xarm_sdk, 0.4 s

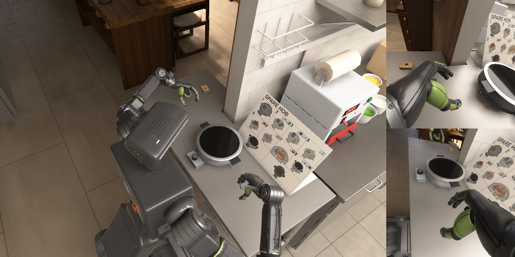R 364 -109 120, -28 21 -94, 60 80 0, 61, tips 14 9 124, 23 84 125, 6 85 125, -10 40 66, -21 39 60. L 460 471 111, 0 -74 -67, -100 -1 1, 62, tips 15 -8 125, 23 -85 125, 6 -86 125, -10 -40 66, -22 -40 59. Base. Camera -133 -484 1205, 35 54 -76, 85 -52 2
right.set_servo_cartesian([363.9, -108.8, 120.5, 179.9, -20.4, 142.9])
right.set_gripper_position(537)
right.move_thumb(14.5, 9.0, 124.1)
right.move_index(23.2, 84.5, 125.5)
right.move_middle(6.0, 84.8, 124.8)
right.move_ring(-9.9, 40.3, 66.1)
right.move_little(-21.4, 38.9, 59.6)
left.set_servo_cartesian([459.7, 471.4, 110.9, 179.2, -47.6, -89.1])
left.set_gripper_position(551)
left.move_thumb(14.8, -8.1, 124.5)
left.move_index(23.3, -85.1, 125.3)
left.move_middle(5.9, -85.5, 125.1)
left.move_ring(-10.1, -39.9, 66.3)
left.move_little(-21.7, -39.5, 58.9)
base.move(0.0, 0.0, 0.0)

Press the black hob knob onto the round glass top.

finish()
